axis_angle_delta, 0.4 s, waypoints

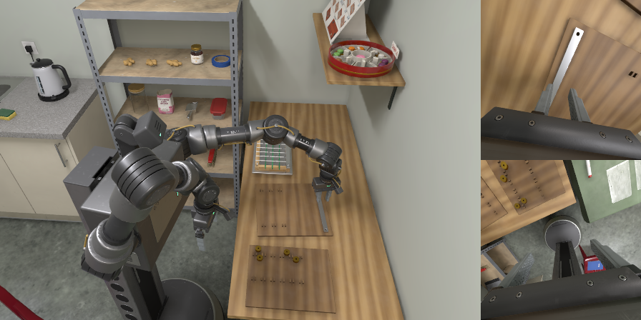R 289 -41 331, 0 0 -100, 0 -100 0, 110. L 653 427 95, 0 -1 -100, -91 -41 0, 30. Base. Camera 577 -700 1268, -20 73 -66, 97 25 -1

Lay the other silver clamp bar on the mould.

right position: 0.0 0.0 0.0
left position: 1.1 -1.9 -1.9; rotation: 0.03 0.00 -1.00 8.7
base: 0.0 0.0 0.0
